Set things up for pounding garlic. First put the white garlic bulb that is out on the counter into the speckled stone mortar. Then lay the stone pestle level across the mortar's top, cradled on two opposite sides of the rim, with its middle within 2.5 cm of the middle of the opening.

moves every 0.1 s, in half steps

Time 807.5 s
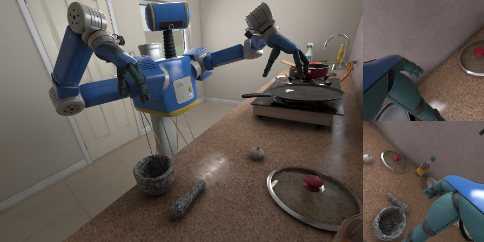C525 R461527356500600500576500435096t515488623i521606624m504606625e386534395 L588533396500600500424500565096t515512623i521394624m504394625e595513488

R500496503 L500498503
Rm500498500
Ri498500500m500481499
Ri496500500m500456485 L499496504
Ri495500500m501444462
Rm502457456
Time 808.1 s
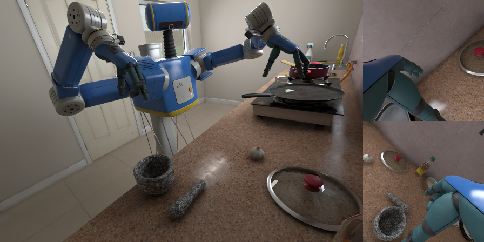C525 R461527356500600500576500435082t515488623i518606624m504563611e386534395 L588533396500600500424500565096t515512623i521394624m504394625e595513487

Ri498500500m502481468
hold
Rm501499493
Rm500500495
Re503506494
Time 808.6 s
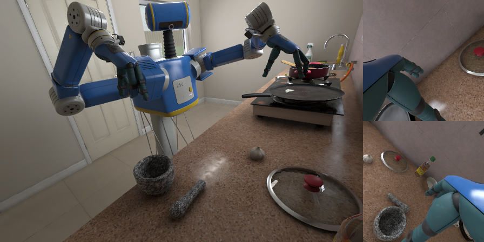C525 R461527356500600500576500435072t515488623i516605624m506544575e386534395 L588533396500600500424500565096t515512623i521394624m504394625e595513487

R499498504e514518485 Le498502496
Re522526477
Re525530474
Re528528474
Re526528475
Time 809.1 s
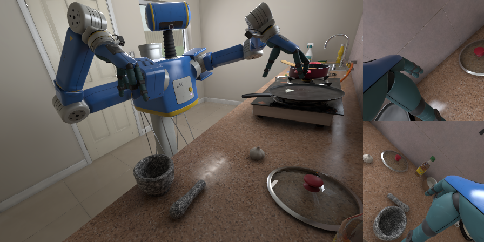C525 R461527356500600500576500435072t515488623i516605624m506544575e391540390 L588533396500600500424500565096t515512623i521394624m504394625e595514487

Re532526472
R506504505500498500500t500509501i499491501
R524516506501494499500t500512501i499489501 L500496503
R544536511504488498500t500513501i500487501
R560552515506482497500t500503501i500497501
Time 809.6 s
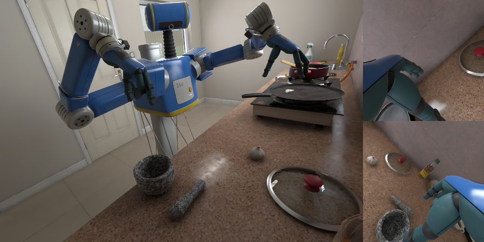C525 R467532357501600502580501439054t515500624i515593625m506544575e395545386 L588533396500600500424500565096t515512623i521394624m504394625e595514487

R574562518507478496500t500512501i500488501m500500498
R584570519508476494500t500504500i500496500m500500499
R593572519508476494500t500501499i500499499m500499500
R595570518508476494500t500500499i500502499m500500501
R597564520507476493500t500507500i501491500m500500499
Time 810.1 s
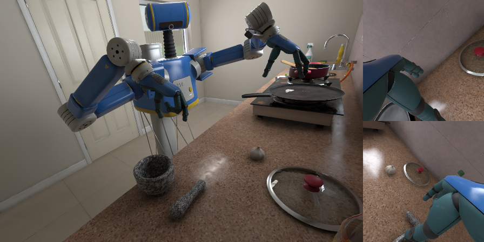C525 R489550361503599510590502457047t515505624i515589625m506543574e398547384 L588533396500600500424500565096t515512623i521394624m504394625e595514487

R598562521507480493500t500502500i500499500m500500501
R603560522505484494500
R605556522m500500501
R605550522
R605548522e575482453
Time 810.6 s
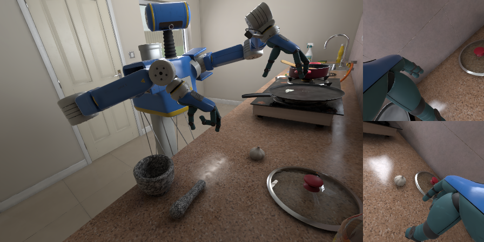C525 R511563366504599514594501465045t515506625i515588625m506543575e407538376 L588533396500600500424500565096t515512623i521394624m504394625e595514487

R607544521e591526451
R612542521e612556451
R614540522e619568461
R610536524
R607532524
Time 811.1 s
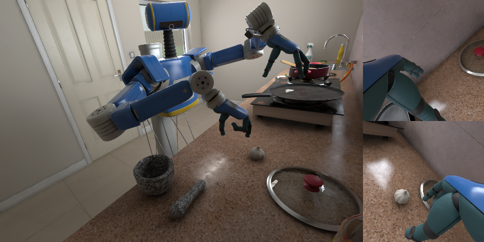C525 R538575371504599514594501465045t515506625i515588625m506543574e433549366 L588533396500600500424500565096t515512623i521394624m504394625e595513487

R595530521
R584526519
R571522518
R560520515
R550516511
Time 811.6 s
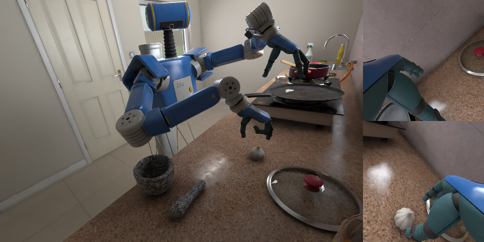C525 R560583375504599513594501465045t515506625i515588625m506543574e454557365 L588533396500600500424500565096t515512623i521394624m504394625e595513487

R536510509
R519502507
hold
hold
hold
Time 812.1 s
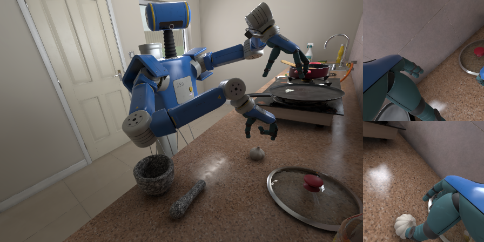C525 R563584376505599513594500465045t515506625i515588625m506543574e458558366 L588533396500600500424500565096t515512623i521394624m504394625e595513487

hold
hold
R500494503
hold
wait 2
R493520504
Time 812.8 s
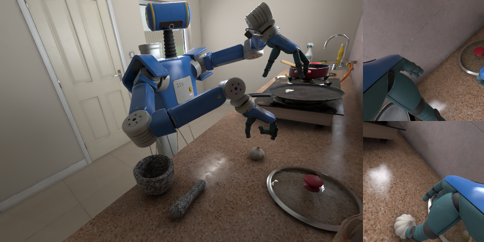C525 R563583376505599513594500465045t515506625i515588625m506543574e458558366 L588533396500600500424500565096t515512623i521394624m504394625e595513487

R489544506
R489564506
R495566506
R499558504
R500540503
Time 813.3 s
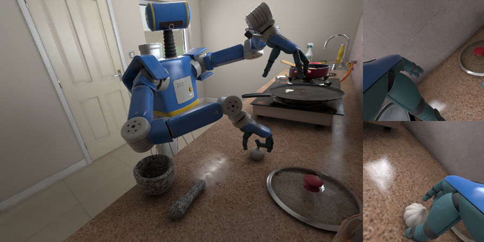C525 R562598376505599513594500465045t515506625i515588625m506543574e455564368 L588533396500600500424500565096t515512623i521394624m504394625e595513487

R499518501
hold
hold
R500496503
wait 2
Rt500505500i500495500
hold
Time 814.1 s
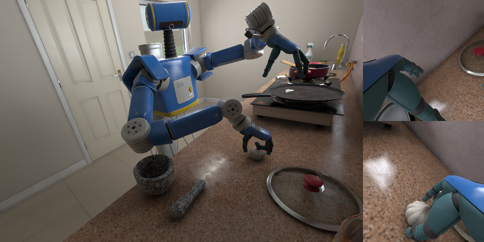C525 R562600376505599513594500465044t515507625i515587625m506543574e454566368 L588533396500600500424500565096t515512623i521394624m504394625e595513487

Ri500495500
Rt500504500i500495500
Ri500495500
Rt500503500i500495500
Rt500503500i500495500
Rt500503500i500495500
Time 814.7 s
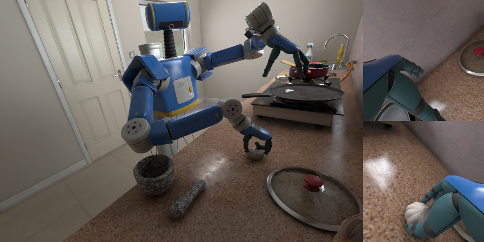C525 R562600376505599513594500465033t515513625i515578625m506543574e454566368 L588533396500600500424500565096t515512623i521394624m504394625e595513487

Ri500497500
Rt501508499i501492499m500500497
Rt501514498i501487498
Rt501514498m500500497
R500494503t501516498i502485497m500500497
R500482503i502484497m500500497
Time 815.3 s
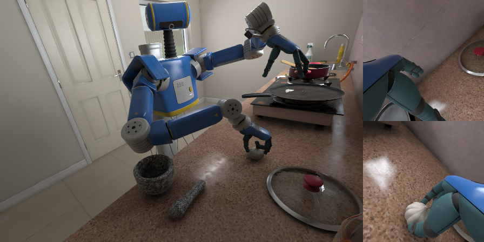C525 R562600376505599513594500465030t515515624i515576625m506544571e454566368 L588533396500600500424500565096t515512623i521394624m504394625e595513487

R500466503m500500497
R500446503i501487498m500500497
R496430502t500509498m500500497
R486412498t500503500i500497501m500500497
R470406494t500503500i500497500m500501498
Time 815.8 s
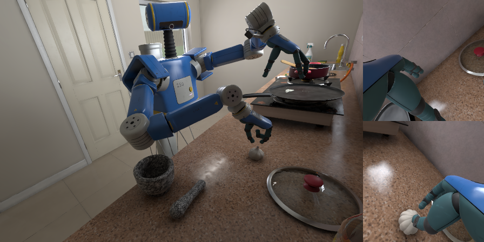C525 R561587376505599513594500465008t516530622i517561623m506544566e455560366 L588533396500600500424500565096t515512623i521394624m504394625e595513487

R459426491499502501500t499498502i499503502m500500508
R469464495t499500502i499502502
Rt499500502i499501502
Rt499504500i499497500
Rt500506500i500495500
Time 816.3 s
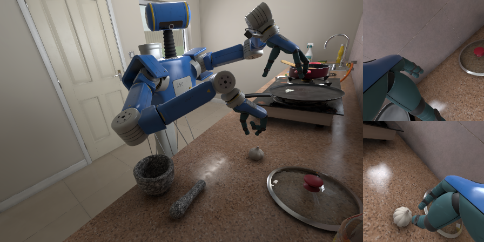C525 R555577374505599513593500464008t515530625i516562626m506543574e451555364 L588533396500600500424500565096t515512623i521394624m504394625e595513487

R500496503t500506500i501495500
Ri501495500
Rt500505500i501494500
Rt500505500i500495500
R502500504t500497500i500501500
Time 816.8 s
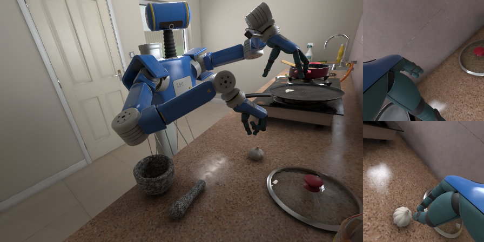C525 R555577374505599513593500464000t515539625i517554626m506544574e451555364 L588533396500600500424500565096t515512623i521394624m504394625e595513487

R511512505t499482500i498520500
R526524508t500470500i499527500
R533530509500498500500t500472500i499530500
R530528509i500519499
R519516507
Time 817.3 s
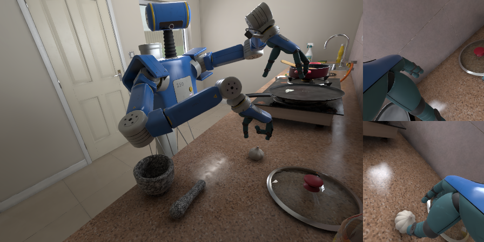C525 R561583375504599513594501465041t515509625i515585626m506544574e456558365 L588533396500600500424500565096t515512623i521394624m504394625e595513487

R507504504
hold
hold
hold
R500522503
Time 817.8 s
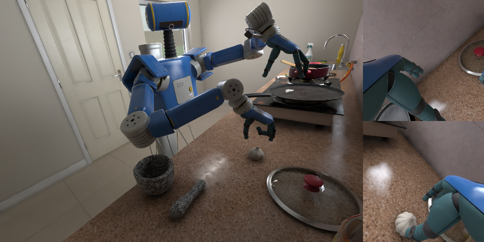C525 R562584376504599513594500465045t515506625i515588625m506544574e457559366 L588533396500600500424500565096t515512623i521394624m504394625e595513487

R500546503
R499566504
R499568501
R499560504
R500542503
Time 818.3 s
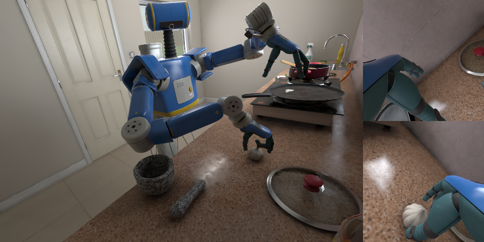C525 R562599376504599513594501465045t515506625i515588625m506544574e455565368 L588533396500600500424500565096t515512623i521394624m504394625e595513487

R500520503
hold
R499498504
hold
Rm500500501
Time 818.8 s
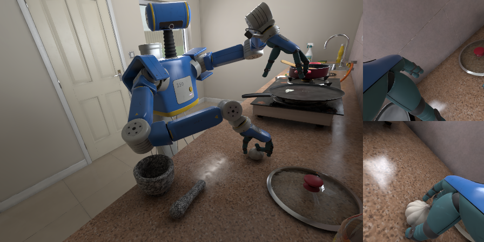C525 R561602376504599513594500465045t515506625i515588625m506544574e454567369 L588533396500600500424500565096t515512623i521394624m504394625e595513487

hold
hold
R500498503
hold
hold
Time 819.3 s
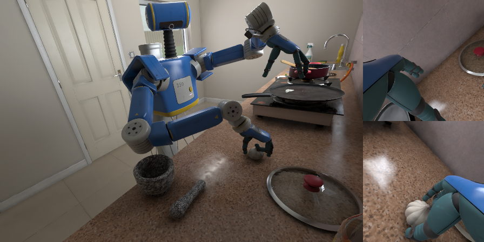C525 R561602376504599513594500465045t515506625i515588625m506544574e454567369 L588533396500600500424500565096t515512623i521394624m504394625e595513487

Rt500503500i500494500
hold
Ri500494500
Rt500502500i500495500
Rt500503500i500495500
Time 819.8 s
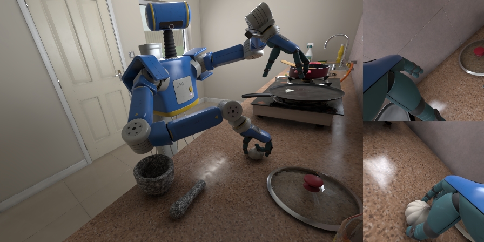C525 R562602376504599513594500465038t515509625i515580625m506544574e454567369 L588533396500600500424500565096t515512623i521394624m504394625e595513487

Ri500495500
Rt500503500i500495500
Rt500499500i500499500
Rt500505500i500495500m500500499
Rt500511499i501490499m500500497
Rt500515499i501486498
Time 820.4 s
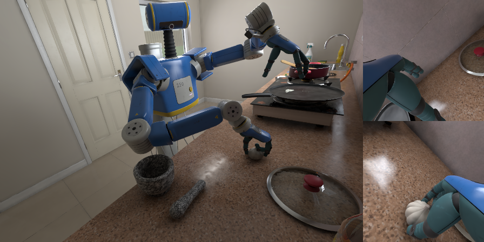C525 R562602376504599513594500465035t515511625i515577625m506544573e454567369 L588533396500600500424500565096t515512623i521394624m504394625e595513487

Rm500500497
R500488503t501516498i502484497m500500497
R500474503m500500497
R500454503m500500497
R500436503i501484497m500500497
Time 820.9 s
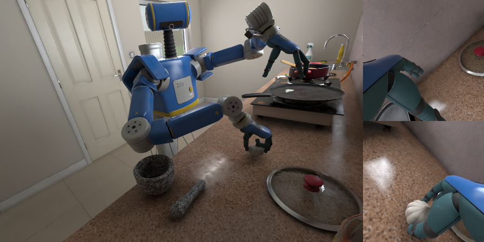C525 R562598376504599513594500465033t515512625i516576625m506544569e455565368 L588533396500600500424500565096t515512623i521394624m504394625e595513487

R493418499
R480406495m500500497
R457410490500502500500
R429428482499508501500m500500497
R406454477496512502500
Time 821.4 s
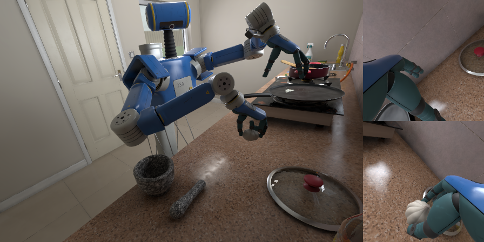C525 R552577373505599512592500462033t515512625i515576625m506544564e450555365 L588533396500600500424500565096t515512623i521394624m504394625e595513487

R394474472494512503500
R393486471496512504500m500501499
R392490469497512503500e387446520
R393492471497512503500e383440530
R392492472494512503500
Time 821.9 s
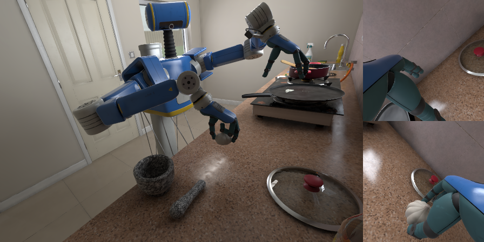C525 R525575365504600508588500452034t515512625i515576625m506545563e422544369 L588533396500600500424500565096t515512623i521394624m504394625e595513487

R397490472494510503500e395412550 Le500502500
R409492477497510503500e415430549
R419492481497508503500e432494546
R413494479497510503500e439552547
R399494470497510503500
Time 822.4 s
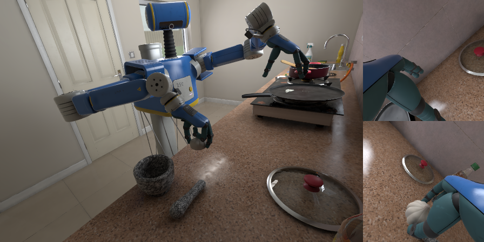C525 R503573358503600504584500446034t515512625i515576625m506545563e401536381 L588534396500600500424500565096t515512623i521394624m504394625e595513487

R392492469496512504500
R394492472496512504500
R406492477496512504500
R416492478497510503500
R427494481497508503500
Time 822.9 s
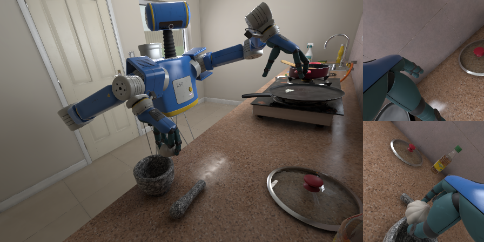C525 R481572352502600502579500439034t515512625i515576625m506545563e388551395 L588533396500600500424500565096t515512623i521394624m504394625e595513487

R436496483497506503500
R447494486497506503500
R457494490
R473496494499504501500
hold
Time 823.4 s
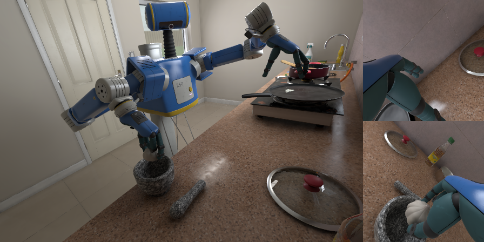C525 R468572348500600500576500435034t515512625i515576625m506545563e384556402 L588533396500600500424500565096t515512623i521394624m504394625e595513487

hold
R502496504
hold
hold
R497516503
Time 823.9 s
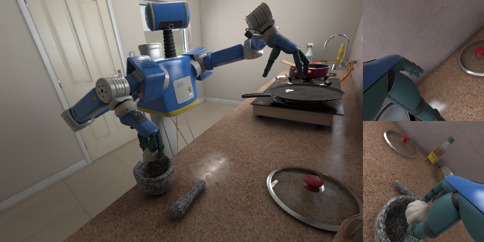C525 R468572348500600500576500435034t515512625i515576625m506545563e384556402 L588533396500600500424500565096t515512623i521394624m504394625e595513487

R497536503
R497554503
R499556501
R499550501
R500542503
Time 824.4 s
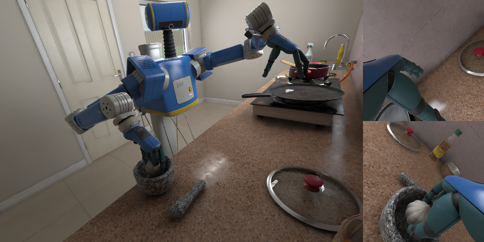C525 R468584348500600500576500435034t515512625i515576625m506545563e384560407 L588533396500600500424500565096t515512623i521394624m504394625e595513487

R500530503
R500522503
hold
R500502503
hold
hold
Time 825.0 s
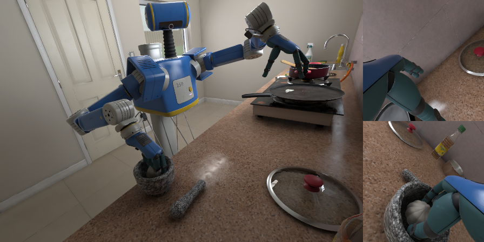C525 R468589348500600500576500435035t515511624i515576625m506545563e383562408 L588533396500600500424500565096t515512623i521394624m504394625e595513487

hold
Rt501508499i501492499
Rt500501500i500499500
Rt500498500i500502500
Rt500498500i500503500
Ri500502500
hold
R500488503
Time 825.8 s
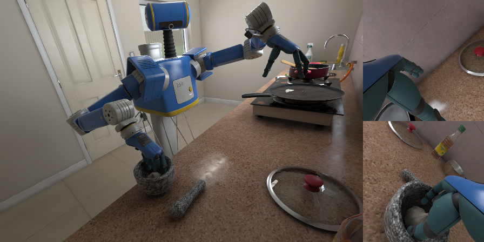C525 R468589348500600500576500435037t515509624i515578625m506545563e383562408 L588533396500600500424500565096t515512623i521394624m504394625e595513487

R500472503i500502500
R500454503
R500436503t500502500i500503500m500499503
R500420503t500503500i500502500m500499507
R500406503m500498507e505458469
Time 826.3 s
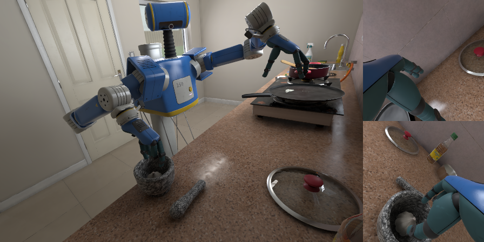C525 R468575348500600500576500435037t515511624i515581625m506543567e384558405 L588533396500600500424500565096t515512623i521394624m504394625e595513487

R507402498501500501500m500500506
R517404491503500503500m500500505
R536436476507500507500
R560490460512502514500
R571536451515502517500
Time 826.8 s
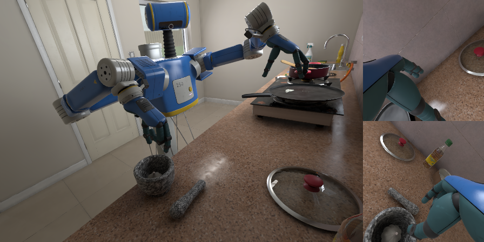C525 R474561343495600505576507435036t515512624i515581625m506543573e390542391 L588533397500600500424500565096t515512623i521394624m504394625e595513487

R571556451513502515500m500500501e556392443
R558560459509502511500
R547560467
R536556476e542434479
R528550479e532472481
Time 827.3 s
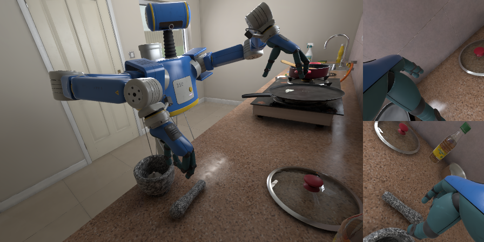C525 R489577333486598512574518435036t515512624i515581625m506543574e403519381 L588533396500600500424500565096t515512623i521394624m504394625e595513487

R522544482
R519538488
R514526494
R507512498
hold
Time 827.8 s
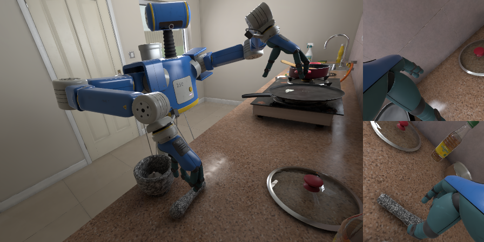C525 R492584330487598512574518435036t515512624i515581625m506543574e406525377 L588533396500600500424500565096t515512623i521394624m504394625e595513487

hold
hold
hold
hold
R497520503t500505500i500495500
R497544503
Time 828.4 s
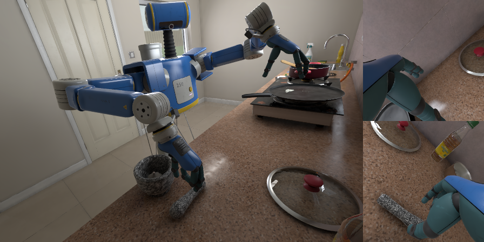C525 R492585330487598512574517435034t515513624i515580625m506543574e406525377 L588533396500600500424500565096t515512623i521394624m504394625e595513487

R497566503i500495500
R499568501
R499558501t501509499i501490499m500500498
R497540503t500502500i500496500m500501500
R499518504t500509499i501492499m500500498
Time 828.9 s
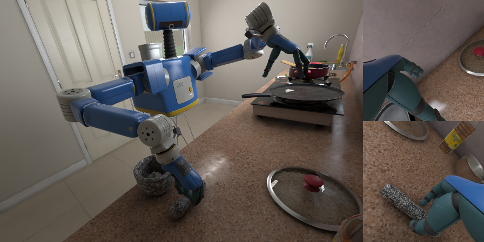C525 R492600330487598512574518435023t516520624i516571625m506543573e406535376 L588533396500600500424500565096t515512623i521394624m504394625e595513487

R500504503t499497500i499505500m500500501
R500498503
hold
hold
Rt500505500i500496500
